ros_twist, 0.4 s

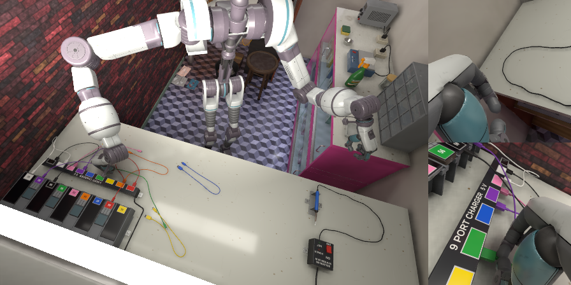R 389 -750 13, 9 -6 -99, -59 -81 0, 0, tips 23 50 133, 28 64 135, 9 56 78. L 620 482 204, 0 1 -100, -94 -34 -1, 2, tips 24 -42 133, 27 -75 135, 9 -54 93. Base. Camera 930 -333 1102, -48 15 -86, 22 98 5

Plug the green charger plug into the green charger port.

right_twist: {linear: {x: -0.009, y: 0.003, z: 0.002}, angular: {x: 0.00, y: 0.00, z: 0.00}}
right_gripper: {position: 0.005}
right_thumb: {thumb_x: -0.005, thumb_y: -0.062, thumb_z: 0.019}
right_index: {index_x: -0.012, index_y: 0.067, index_z: 0.020}
right_middle: {middle_x: 0.000, middle_y: -0.008, middle_z: 0.031}
left_twist: {linear: {x: 0.000, y: 0.000, z: 0.000}, angular: {x: 0.00, y: 0.00, z: 0.00}}
left_gripper: {position: 0.003}
left_thumb: {thumb_x: 0.000, thumb_y: 0.000, thumb_z: 0.000}
left_index: {index_x: 0.000, index_y: 0.000, index_z: 0.000}
left_middle: {middle_x: 0.000, middle_y: 0.000, middle_z: 0.000}
cmd_vel: {linear: {x: 0.001, y: 0.000}, angular: {z: 0.003}}
